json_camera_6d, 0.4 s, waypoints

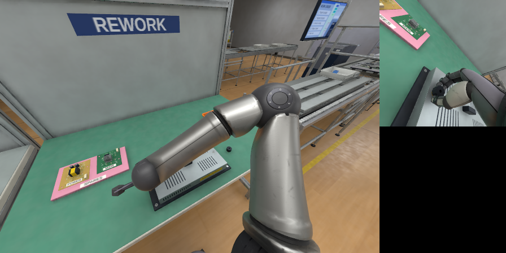R -125 184 469, 0 77 63, -19 -62 76, 20, tips 12 22 105, 20 55 106, 5 54 106, -8 33 55. Base. Camera 1306, 0 -77 -63
{"arm": {"position": [-0.125, 0.184, 0.469], "rotation": [-0.981, 0.120, -0.149, -0.191, -0.623, 0.758], "gripper": 0.020, "thumb": [0.012, 0.022, 0.105], "index": [0.020, 0.055, 0.106], "middle": [0.005, 0.054, 0.106], "ring": [-0.008, 0.033, 0.055]}, "base": [0.000, 0.000, 0.000]}

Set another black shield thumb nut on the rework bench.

{"arm": {"position": [-0.124, 0.184, 0.470], "rotation": [-0.721, 0.437, -0.539, -0.693, -0.457, 0.557], "gripper": 0.003, "thumb": [0.014, 0.040, 0.098], "index": [0.018, 0.050, 0.103], "middle": [0.005, 0.049, 0.102], "ring": [-0.008, 0.033, 0.052]}, "base": [0.000, 0.000, 0.000]}
